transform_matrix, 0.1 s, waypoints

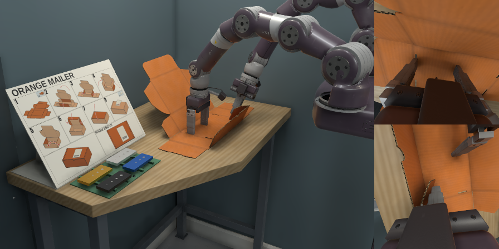R 478 -79 44, 25 34 -91, 96 2 27, 0. L 561 67 15, 1 0 -100, 1 -100 0, 93. Base. Camera -79 1246 582, 46 -80 -39, -86 -51 1
right matrix: -0.106 0.963 0.248 0.478 0.941 0.016 0.338 -0.079 0.322 0.269 -0.908 0.044; gripper: 0.000
left matrix: 1.000 0.008 0.014 0.561 0.008 -1.000 0.004 0.067 0.014 -0.004 -1.000 0.015; gripper: 0.093
base: 0.000 0.000 0.000

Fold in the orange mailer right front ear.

right matrix: -0.037 0.964 0.262 0.508 0.934 -0.060 0.352 -0.088 0.355 0.258 -0.899 0.050
left matrix: 1.000 0.000 0.008 0.556 0.000 -1.000 0.027 0.067 0.008 -0.027 -1.000 0.001; gripper: 0.094
